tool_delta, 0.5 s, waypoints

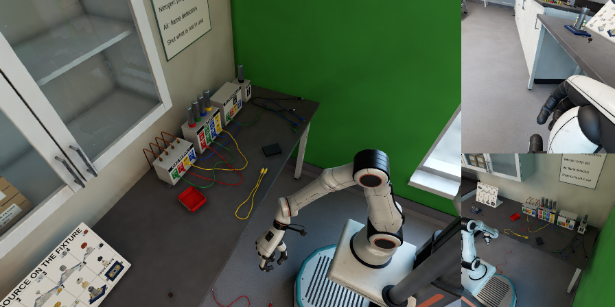R 112 1266 459, 19 93 -32, -87 0 -49, 9, tips 24 45 155, 25 89 157, 8 61 105, -14 57 94, -31 55 85. Base. Camera 2049, -5 73 68, 100 7 0

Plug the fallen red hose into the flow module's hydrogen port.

R455500611500500500499t500500500i499500500m500500500r500500500l500500500
